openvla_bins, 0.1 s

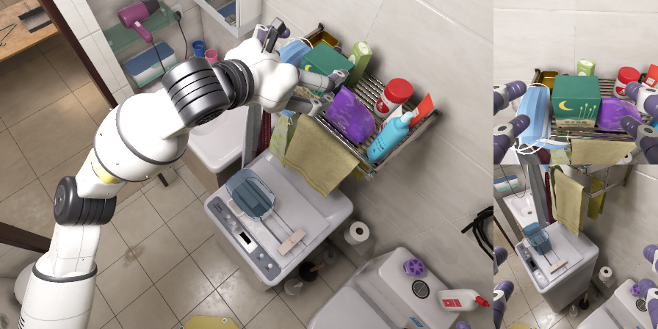R 336 378 630, -5 -48 87, 100 -8 2, 202, tips 29 -117 235, 29 116 235, -29 116 235, -29 -116 235. L 137 -235 709, 65 -36 67, 68 66 -30, 150, tips 29 88 235, 29 -88 234, -29 -88 234, -29 87 234. Camera 2219, 1 -42 -91

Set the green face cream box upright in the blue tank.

128 128 128 128 128 128 255 128 128 128 128 128 128 128 128 128 128 128 128 129 128 129 128 128 128 183 128 124 128 128 131 128 128 131 128 128 125 128
